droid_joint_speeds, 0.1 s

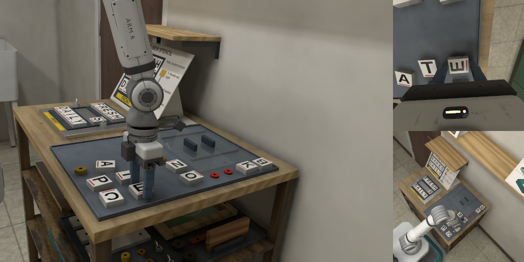R joints 20 36 128 0 16 -16, 439 -139 27, 0 0 -100, -7 -100 0, 56. Torso joints 546. Base. Camera 72 -747 434, 61 71 -35, 78 -62 9

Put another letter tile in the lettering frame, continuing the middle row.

[0.00, 0.01, 0.01, -0.01, -0.02, 0.00, 0.65, 0.000, 0.000, 0.000, 0.00]
